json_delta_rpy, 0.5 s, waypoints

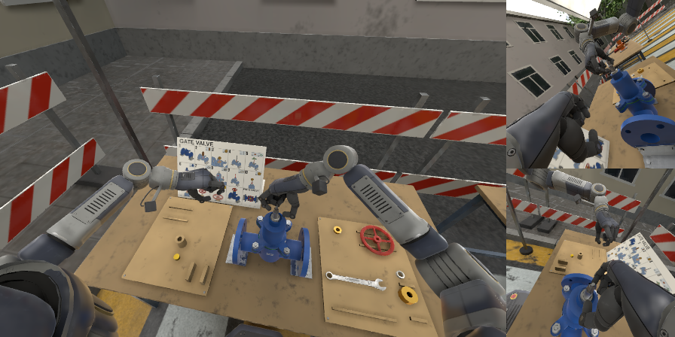R 431 -1 1022, -33 9 -94, 27 96 0, 20, tips 17 23 107, 17 71 108, 6 43 74, -10 40 66, -22 39 60. L 479 202 997, 17 -42 -89, -33 83 -45, 13, tips 18 -27 107, 17 -67 107, 6 -43 74, -10 -40 66, -22 -39 59. Base. Camera 114 15 1515, 70 12 -70, 17 -99 0

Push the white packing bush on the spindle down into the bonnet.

{"right": {"position": {"x": -2.1, "y": -0.1, "z": -4.0}, "rotation": {"roll": 0.0, "pitch": -0.3, "yaw": 19.5}, "grip": 0.02, "thumb": {"thumb_x": 1.0, "thumb_y": 16.3, "thumb_z": -5.5}, "index": {"index_x": 2.5, "index_y": -15.1, "index_z": -5.9}, "middle": {"middle_x": 0.0, "middle_y": 0.1, "middle_z": -2.7}, "ring": {"ring_x": 0.0, "ring_y": 0.0, "ring_z": -1.7}, "little": {"little_x": 0.4, "little_y": 0.0, "little_z": -1.8}}, "left": {"thumb": {"thumb_x": 0.0, "thumb_y": 0.2, "thumb_z": 0.0}, "index": {"index_x": -0.2, "index_y": 0.2, "index_z": -0.1}, "middle": {"middle_x": 0.0, "middle_y": -0.1, "middle_z": 0.2}, "ring": {"ring_x": 0.0, "ring_y": -0.1, "ring_z": -0.4}, "little": {"little_x": 0.1, "little_y": 0.4, "little_z": -0.4}}, "base": {"forward": 0.1, "left": 0.1, "turn_left": 0.0}}
